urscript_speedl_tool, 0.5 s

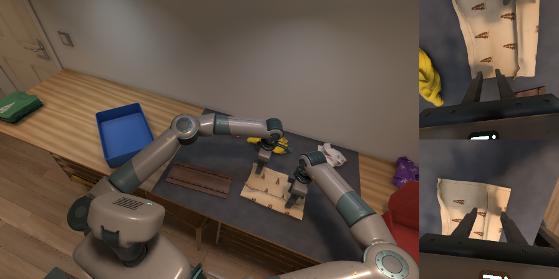R 373 865 457, 0 100 0, -39 0 -92, 63. L 264 863 607, -1 100 0, -40 -1 -92, 34. Base. Camera 1820, 3 74 67, 100 -3 0

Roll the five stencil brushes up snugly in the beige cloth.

speedl(in_tool([-0.083, 0.022, 0.000, 0.00, 0.01, 0.00]), a=5) # right
rq_move(96) # right
speedl(in_tool([0.004, -0.053, -0.001, 0.00, 0.00, 0.00]), a=5) # left
rq_move(187) # left
set_base([0.000, 0.000, 0.000])
